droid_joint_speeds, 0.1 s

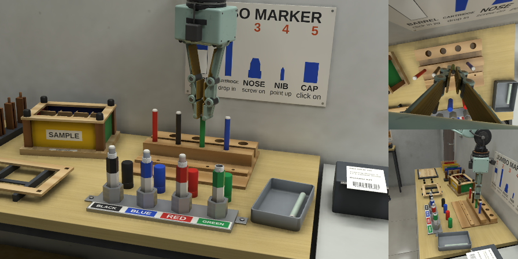R joints 18 62 52 0 66 0, 1022 -319 133, 0 0 -100, -30 -95 0, 11. Torso joints 144. Camera -163 -594 508, 92 23 -33, 25 -97 2

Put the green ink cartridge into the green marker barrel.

[0.00, -0.08, -0.02, 0.00, 0.10, 0.09, 0.96, 0.000]
